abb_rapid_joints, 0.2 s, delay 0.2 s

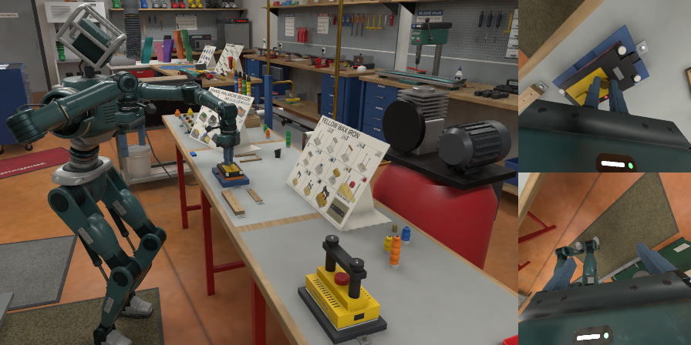R joints 109 75 -85 117 -74 108 -134, 358 -333 232, 0 0 -100, 0 -100 0, 110. L joints 90 6 -98 54 -83 84 -151, 573 33 67, -2 -3 -100, 31 95 -3, 17. Torso joints 391. Base. Camera 984 -1500 622, -17 92 -36, 98 18 -1
T_ROB_R: MoveAbsJ [109.5,74.5,-85.4,117.4,-74.0,108.0,-134.3], vmax, fine, tool0;
T_ROB_R: g_MoveTo 110.0;
T_ROB_L: MoveAbsJ [90.1,6.3,-97.5,53.8,-83.5,83.9,-151.0], vmax, fine, tool0;
T_ROB_L: g_MoveTo 16.7;
Set_torso [391.4];
Set_base [0.0,0.0,0.0];

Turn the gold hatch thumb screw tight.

T_ROB_L: g_MoveTo 31.7;
Set_base [0.2,-0.1,0.0];
